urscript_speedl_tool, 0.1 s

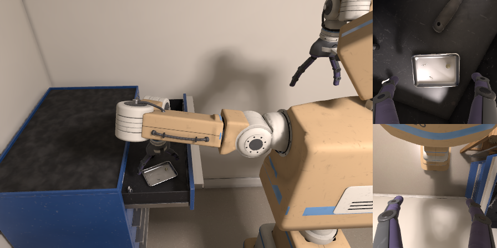R 429 430 781, 0 100 0, -100 0 -5, 126, tips 0 -74 146, 0 74 147. L -108 786 738, -6 99 10, 88 0 48, 126, tips 0 83 141, 0 -82 142. Camera 849, 0 61 79, 100 0 0

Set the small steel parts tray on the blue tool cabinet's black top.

speedl(in_tool([0.000, 0.006, 0.000, 0.00, 0.00, 0.00]), a=5) # right
rq_move(0) # right
set_thumb([0.000, 0.000, 0.000]) # right
set_index([0.000, 0.000, 0.000]) # right
speedl(in_tool([-0.013, -0.002, 0.101, 0.00, 0.00, 0.00]), a=5) # left
rq_move(0) # left
set_thumb([0.000, -0.035, 0.020]) # left
set_index([0.000, 0.027, 0.016]) # left
